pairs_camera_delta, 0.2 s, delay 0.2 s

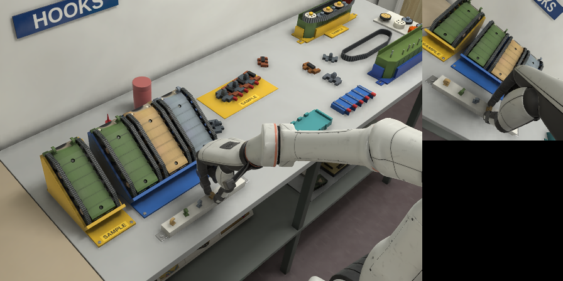R 5 129 1219, -9 72 69, -67 -56 49, 2, tips 21 50 177, 22 83 178, 9 62 104, -14 58 92, -30 55 84. Camera 1773, 6 -74 -67

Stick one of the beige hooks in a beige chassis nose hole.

position x=+0 y=-2 z=-2 grip=-1 thumb thumb_x=+0 thumb_y=+2 thumb_z=+0 index index_x=+0 index_y=-1 index_z=+0 middle middle_x=+0 middle_y=+0 middle_z=-1 ring ring_x=+0 ring_y=+0 ring_z=+0 little little_x=+0 little_y=+0 little_z=-1
